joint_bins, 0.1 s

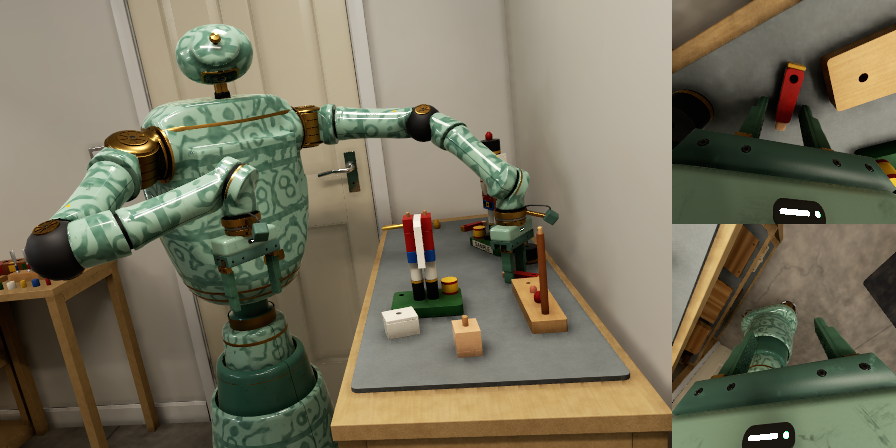R joints 66 51 -67 131 119 -127 121, 358 -200 942, -1 0 -100, -2 -100 0, 81. L joints 93 35 -123 58 126 -68 38, 581 339 821, 1 0 -100, -1 -100 0, 44. Torso joints 329. Base. Camera 1113 -672 1255, -72 66 -23, 70 70 -15

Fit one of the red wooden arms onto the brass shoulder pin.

128 128 128 128 128 128 128 188 128 128 128 128 128 128 128 10 128 128 128 128
